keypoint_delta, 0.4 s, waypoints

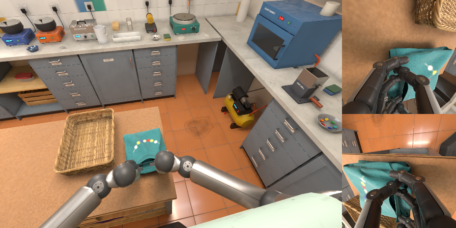R -43 747 325, -10 92 39, 22 40 -89, 0, tips 0 -2 142, 23 -11 140, 0 12 149, -23 -10 141. L -178 741 285, -10 90 42, -22 -44 87, 0, tips 0 -2 142, 23 11 140, 0 -14 150, -23 7 141. Base. Camera 821, 0 76 65, 100 0 0

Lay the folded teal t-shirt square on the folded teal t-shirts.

R501502500498498504500501496t500492500i500520505m500499496r500519504 L499502500501500500501500500t500511501i500480506m500504496r500481505 B500500500
